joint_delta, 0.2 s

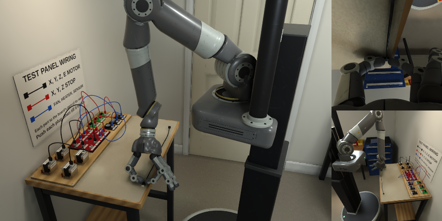R joints -42 49 -13 138 -59 -50 -76, 283 279 7, -18 48 -86, -97 -23 7, 6, tips 0 -16 157, 30 115 165, 0 13 160, -30 114 165. Torso joints 844. Base. Camera -155 898 694, 43 -78 -45, -88 -48 -1

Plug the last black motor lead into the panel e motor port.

R501494499503493502506494t500503499i500500500m500495498r500499501 B500500500
